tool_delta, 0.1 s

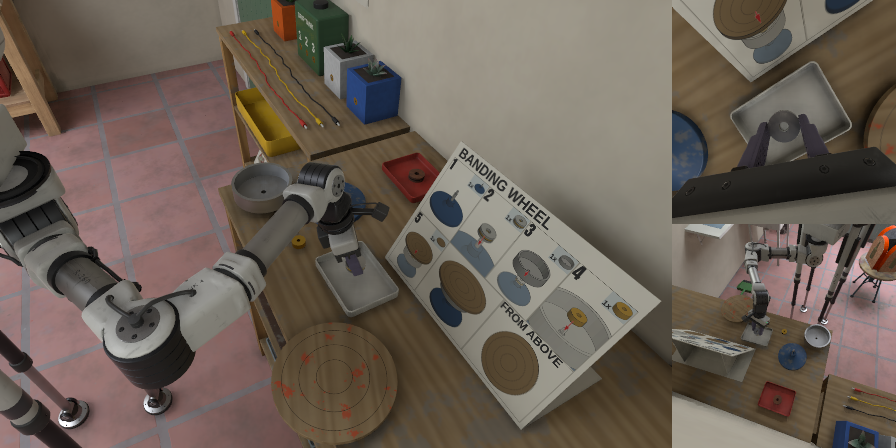R 36 708 602, 28 96 4, 14 0 -99, 41. Base. Camera 766, 0 71 71, 100 0 0

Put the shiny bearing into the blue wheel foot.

R505465478502500492460 B500500500
